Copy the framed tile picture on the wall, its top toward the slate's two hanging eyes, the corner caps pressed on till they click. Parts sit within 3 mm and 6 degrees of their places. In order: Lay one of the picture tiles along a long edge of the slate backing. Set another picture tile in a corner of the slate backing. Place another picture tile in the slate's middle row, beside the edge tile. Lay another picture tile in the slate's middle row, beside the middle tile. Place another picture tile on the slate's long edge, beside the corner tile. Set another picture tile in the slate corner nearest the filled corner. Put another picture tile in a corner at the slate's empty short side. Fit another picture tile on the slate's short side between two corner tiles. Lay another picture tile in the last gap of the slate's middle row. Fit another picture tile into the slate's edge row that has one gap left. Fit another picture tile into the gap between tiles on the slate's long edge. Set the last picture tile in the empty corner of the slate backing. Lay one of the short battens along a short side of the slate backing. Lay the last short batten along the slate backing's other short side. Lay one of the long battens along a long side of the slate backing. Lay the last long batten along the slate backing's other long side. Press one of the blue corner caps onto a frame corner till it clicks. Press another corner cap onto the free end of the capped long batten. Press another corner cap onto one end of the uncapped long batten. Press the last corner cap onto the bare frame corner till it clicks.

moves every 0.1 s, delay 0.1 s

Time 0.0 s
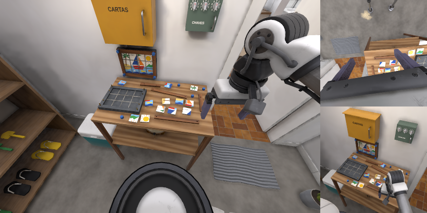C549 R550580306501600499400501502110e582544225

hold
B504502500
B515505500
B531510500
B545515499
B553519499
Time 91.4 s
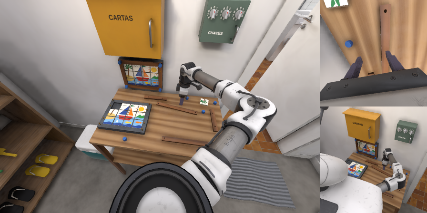C549 R536648388500600499482499402066e571574305

R569500510501506499500
R564502510501502499500
R555504509
R543507506
R529508504
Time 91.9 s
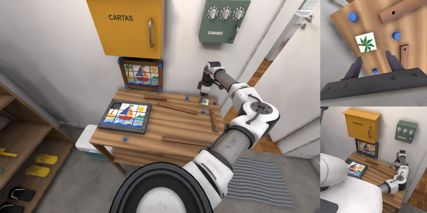C549 R569648393499600500469500405066e573576303

R517506503
R508503502
hold
hold
hold
R500506500
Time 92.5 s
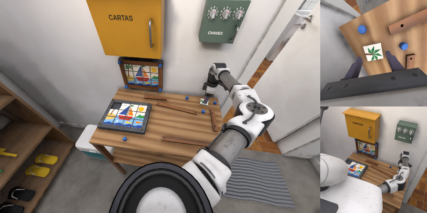C549 R578651394500600500470500405066e572578304

R501511499500500499500
R501515499
R501514500500500499500
R500511500
R500506500
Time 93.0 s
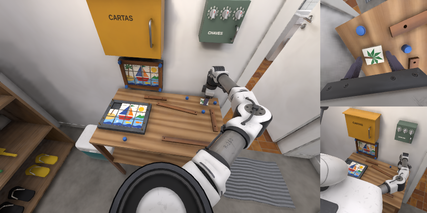C549 R578656393501600500470500405066e572581304

hold
R500501500
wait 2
R500500500500500500460
R500500500500500500460
R500500500500500500460
hold
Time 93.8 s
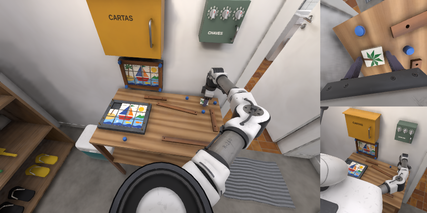C549 R578658393501600500470500405066e571581304

R500500500500500500460
R500500500500500500490
R500499500500500500490
R499496500500500500490
R496491498500498500500
R486486494500491500500
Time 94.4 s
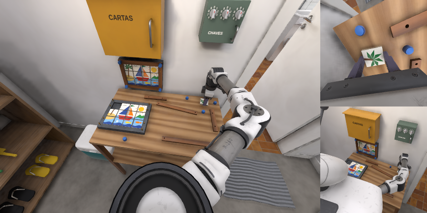C549 R578657393501600500470500405053e572581304

R472481489500483500500
R453479483500472500500
R438480478500463500500
R429485475499457500500
R426489475499455500500
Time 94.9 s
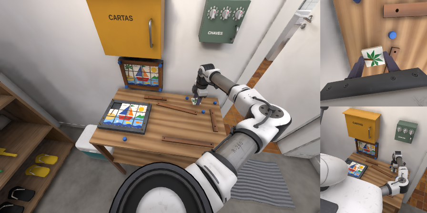C549 R561648387501600501506501400053e576574298

R426495477499455501500e496498506
R426498480499455501500e492503512
R426500482499454501500e488503517
R426500485500454500500
R427500488500455500500
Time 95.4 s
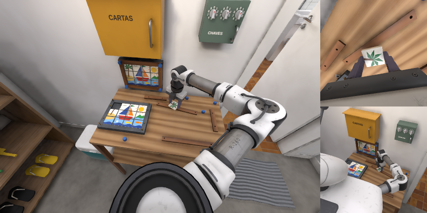C549 R520645375500600500581500441053e574572301

R428500492500455500500
R429500495500455500500
R429500498500455500500
R429500501500455500500
R430500504500455501500
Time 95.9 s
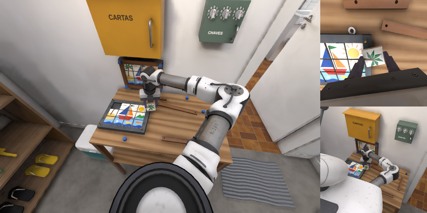C549 R483645372501600500598499518053e558572318

R431500508500455501500
R432500510500456500500
R432500512501456500500
R435500513501457500500
R443502512501462500500
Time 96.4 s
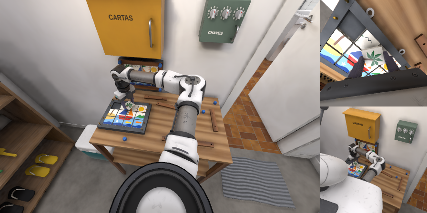C549 R448646377501600499557500582053e530575333

R453505511501468500500
R466507509501477500500
R478507506501485501500
R489505504500492501500
R496502502
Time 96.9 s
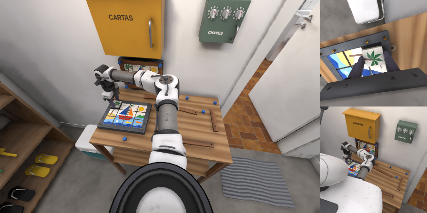C549 R429648381501600500515500599053e508577338

hold
R500500500501500500500
hold
hold
R501502500
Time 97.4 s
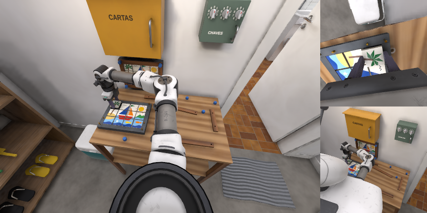C549 R428649381501600500514499599053e507578338

R501504499
R501507499
R501507500
R500506500
R500504500
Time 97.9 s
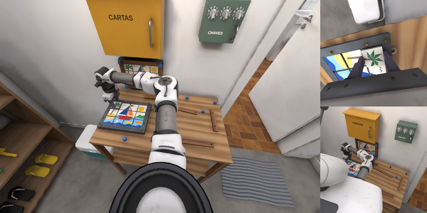C549 R429651381501600500514500599053e507579338

R500503500
R500502500
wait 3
R501501500500500500510
R501501500500500500509
hold
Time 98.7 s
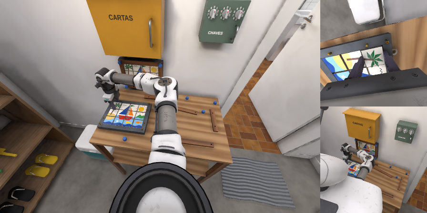C549 R429653381501600500514500599053e507580338

hold
R500500501
hold
hold
R500499500
R500498500
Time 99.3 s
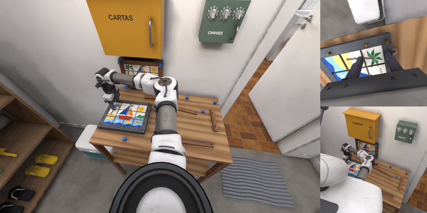C549 R429653381501600500514500599062e507580338

R500496500
R500494499
R500493499
R503493494
R507492484501500499500
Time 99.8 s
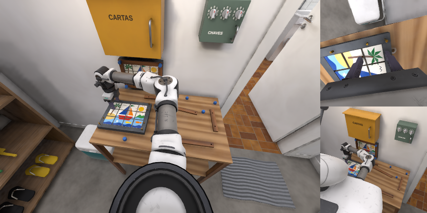C549 R429650381501600500514500599062e507579338

R513491472502500499500
R519491461502500499500
R525492458503500500500e538492493
R528492460503500500500
R529492470503499500500
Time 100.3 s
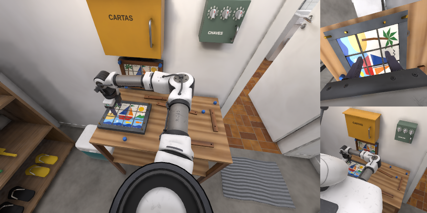C549 R436646366502600504514496599062e521574336

R531493481503499499500
R533496496503500499500
R535497511503500499500
R538499527503500500500
R540501541503500500500
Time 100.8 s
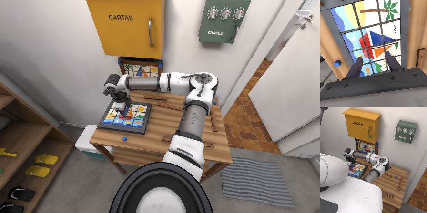C549 R452643360502599511513489599062e538570330

R541505554504500500500
R541508564504500500500
R540512567504500500500
R536514564503500499500
R528515552503500499500
